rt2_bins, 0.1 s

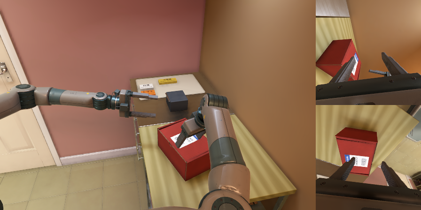R 705 -345 1140, 21 37 -91, -87 49 -1, 90. L 805 -113 1162, 50 -85 -12, 12 -7 99, 90. Base. Camera 110 -589 1745, 69 45 -56, 54 -84 -2

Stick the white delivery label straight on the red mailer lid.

0 127 128 128 128 128 128 75 128 128 128 128 128 128 75 128 128 128
